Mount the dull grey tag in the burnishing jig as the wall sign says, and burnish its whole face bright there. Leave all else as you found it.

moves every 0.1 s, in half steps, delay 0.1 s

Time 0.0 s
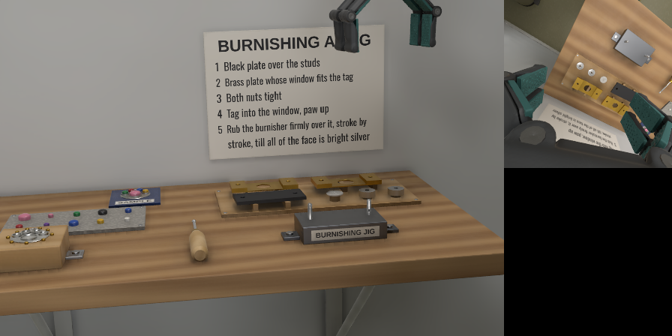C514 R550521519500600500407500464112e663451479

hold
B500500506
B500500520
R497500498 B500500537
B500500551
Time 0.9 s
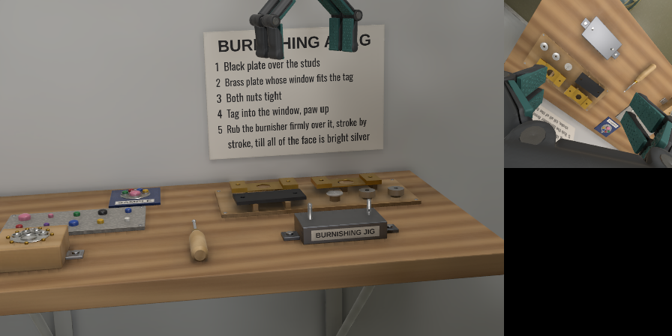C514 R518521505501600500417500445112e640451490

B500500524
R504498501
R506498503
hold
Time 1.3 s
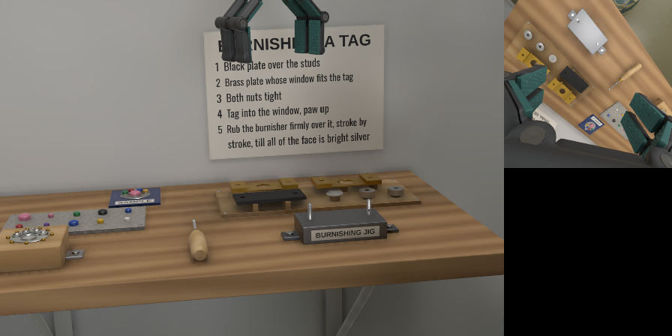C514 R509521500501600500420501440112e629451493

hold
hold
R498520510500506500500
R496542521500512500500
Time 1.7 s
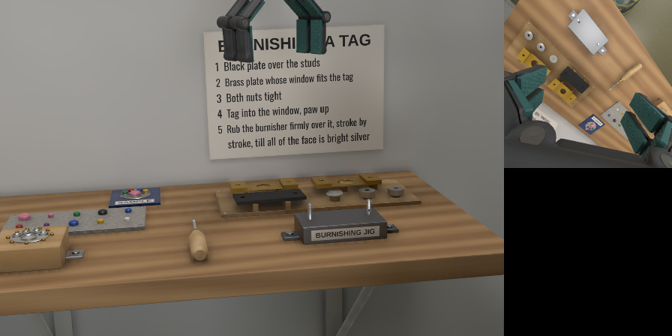C514 R510521501500600500420500440112e630451493

R494564531500520500500
R491576537500530500500e481512515
R491580540500534500500e477514517
R491582540501536501500e474512514
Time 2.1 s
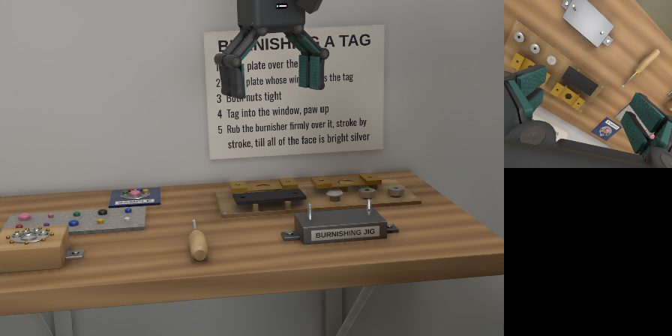C514 R508536508501600500410500456112e627453495

R493580535501534501500e474512511
R493578530501530501500e473512512
R494578525500522500500
R497572517500514500500
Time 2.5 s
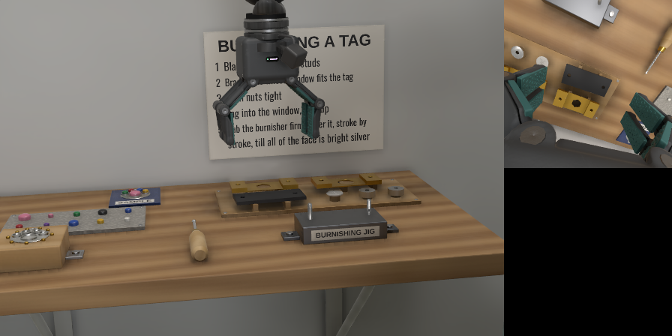C514 R507554515500600500402500479112e620456498

R498558510
R499538504
R500520500e497508508
hold
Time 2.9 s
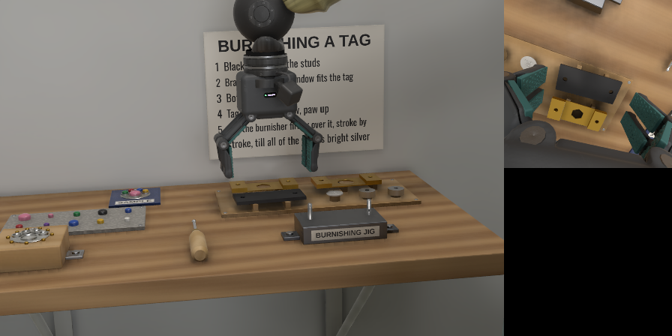C514 R507565517501600500401501483112e616458500

R500500500
hold
hold
hold
R501512499
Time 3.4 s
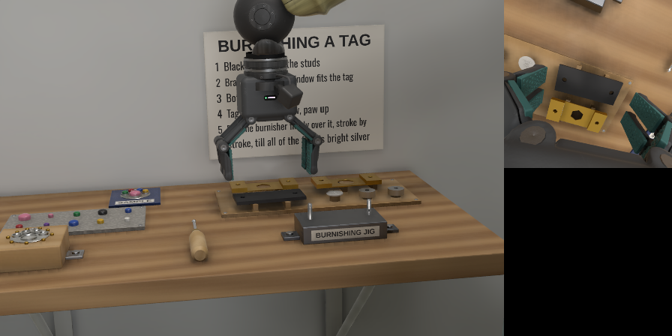C514 R506566518500600500401500483112e616459501

R500526497
R499532499
R497528500
R500522500
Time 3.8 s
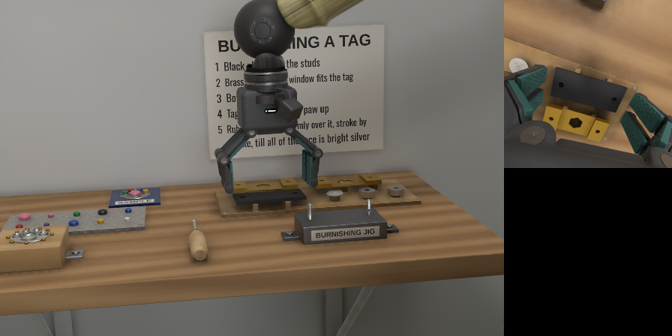C514 R506571517500600500401500483112e614460502

R500516500
R500508500
hold
hold
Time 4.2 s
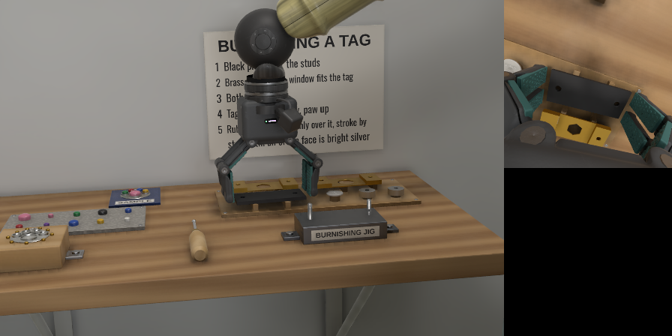C514 R506574517500600500401500483112e613461502

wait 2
R499500499e504504504
hold
R499500499
hold
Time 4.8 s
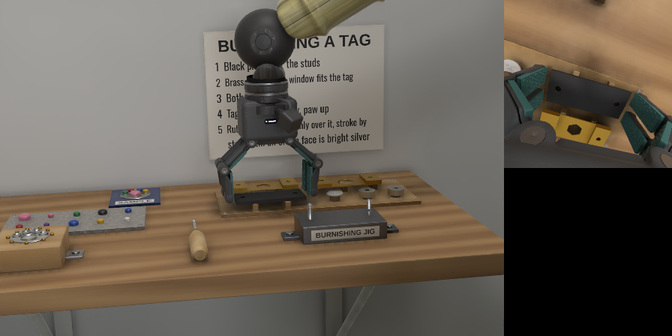C514 R506574517500600500401500483112e613461503

hold
hold
R500500500500500500482
hold
hold
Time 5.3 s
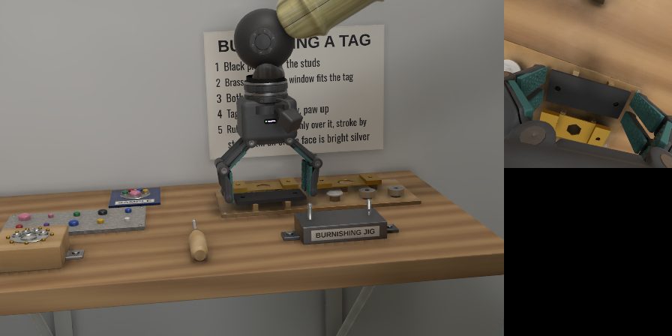C514 R506574517500600500401500483109e613461503

hold
R500490500
R500470500
R501456496
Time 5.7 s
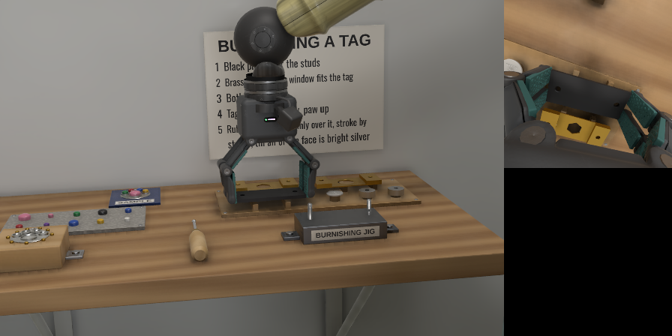C514 R506573517500600500401500483104e613461503

R504456493
R510466487500502500500e523488492
R519480479
R531490466500502500500
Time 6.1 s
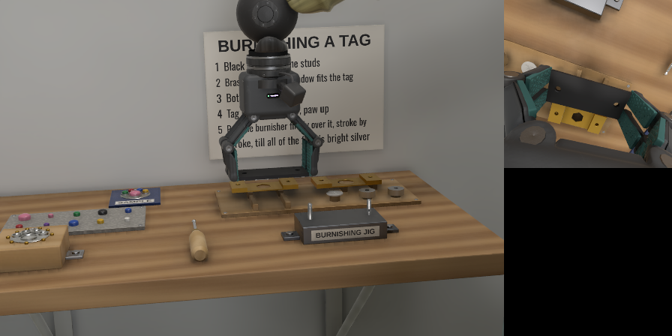C514 R508564515500600500401500484104e617458500

R543494449500502500500
R553496437500504500500e548476475
R560496430500506500500e555478474
R559498434
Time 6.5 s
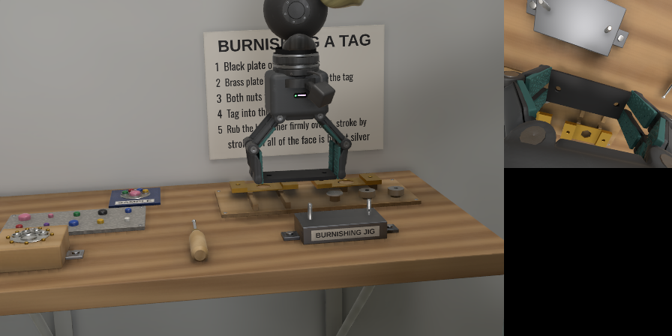C514 R518563504499600501401499486104e625453495

R549502444499502499500
R534508461
R521514476
R510514487
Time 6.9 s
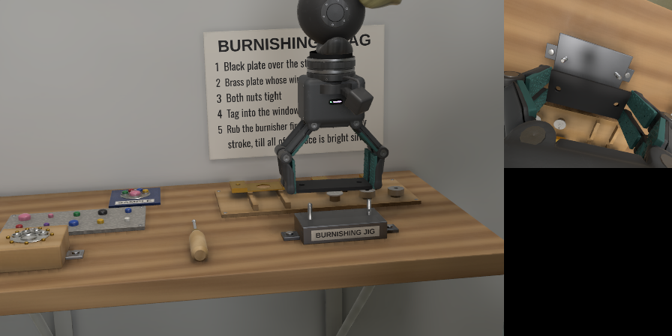C514 R528564493500600501401500488104e634449490

hold
hold
hold
R500500497e503504506
R501500493
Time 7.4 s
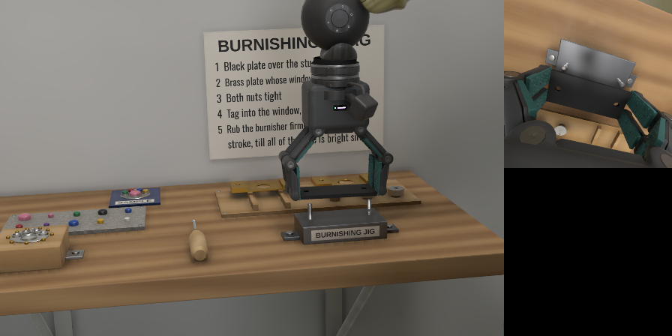C514 R528566492500600500401500488104e634449489

R502500490
R500498489
R500500489
R502500490
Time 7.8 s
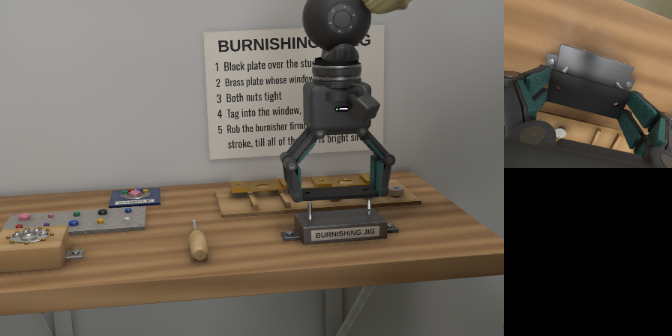C514 R529566490500600500401500488104e634449489

R502500490
R500500489
R500500489
R500500489
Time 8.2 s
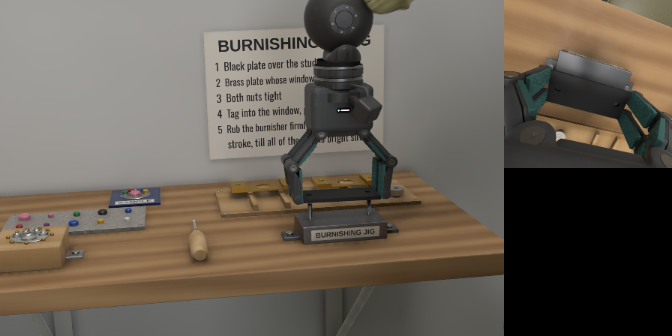C514 R529566488500600500401500488104e634448488

R502500490
R502504490
R501506493
R500508497
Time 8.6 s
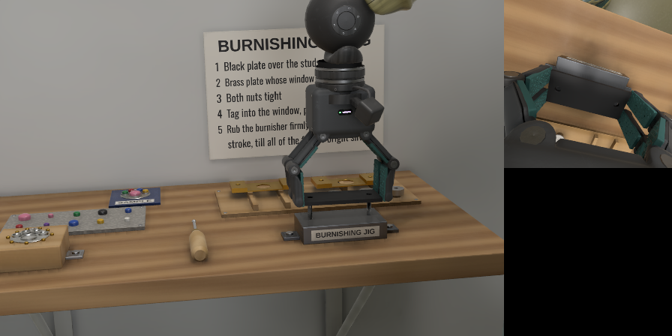C514 R529566486500600500401500488104e634447487

R500510500
R500514500
R500512500
R500510500
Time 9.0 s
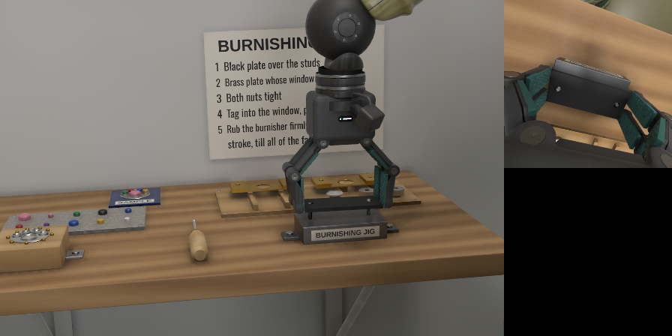C514 R529568486500600500401500488104e632447487

R500510500e497506508
R500510500
R500510500
R500510500
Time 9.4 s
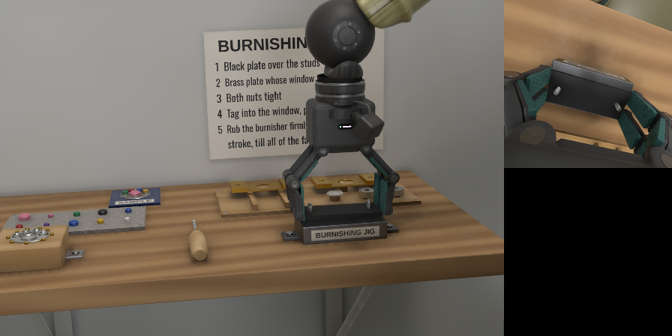C514 R529571486500600500401500488104e631448489

R500508500
hold
hold
R500500500500500500500
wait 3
R500500500500500500510
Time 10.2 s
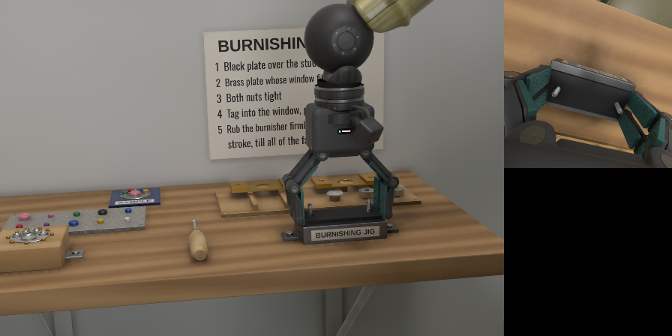C514 R529572486501600500401501488104e630448489

R500500500500500500507
hold
hold
R499498499
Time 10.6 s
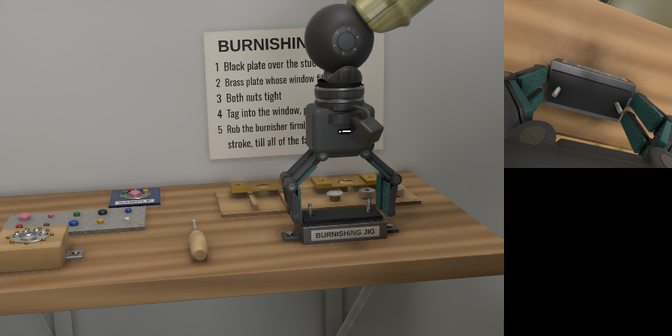C514 R529572486501600500401501488111e630448489

R499486499
R500470500
R501460504
R501462513
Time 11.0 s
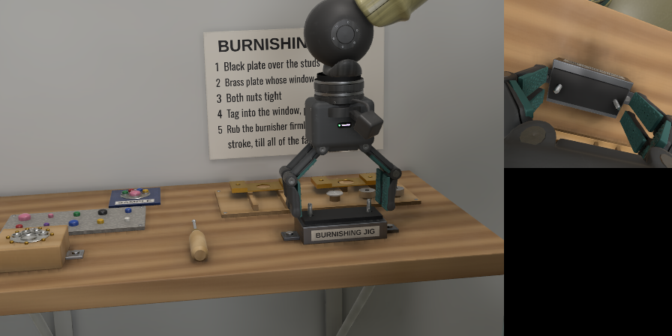C514 R529569486501600500401501488111e632448488

R504474530e525508512
R508488545
R511496565
R513498582
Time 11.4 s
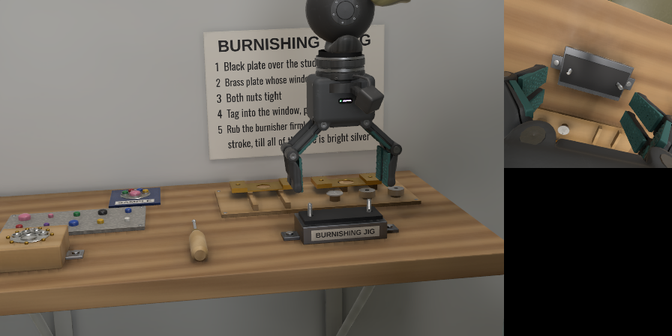C514 R530563492500600500401500488111e637449489

R513500593e527530536
R516500596501500501500
R516500596
R515498595e517528531
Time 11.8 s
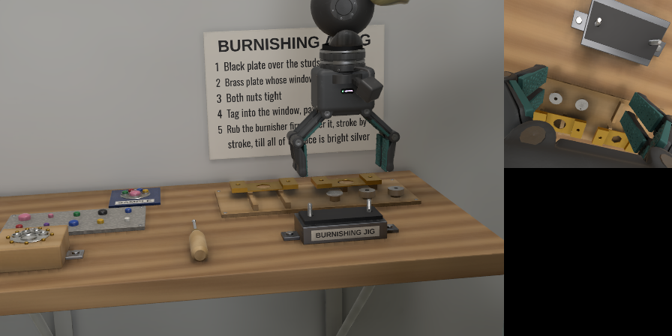C514 R534563512500600499401500488111e643455496

R513502588
R512506575
R508510551
R503516528501498499500
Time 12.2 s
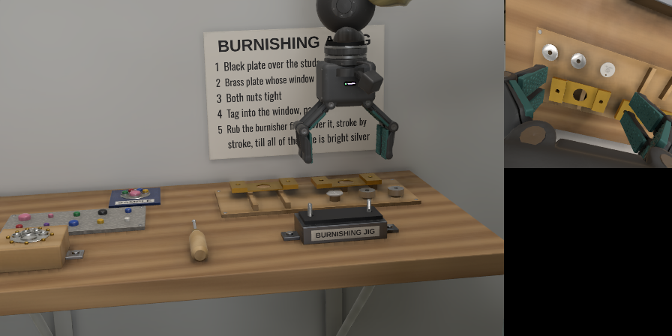C514 R537563531500600499401500488111e646461502

R501514513
hold
hold
R499498499
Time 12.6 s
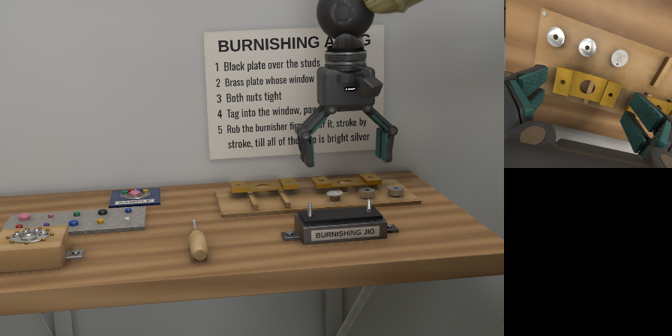C514 R537566535500600500401500487111e645462504

hold
R500510500
R500522500
R500528500e498512513
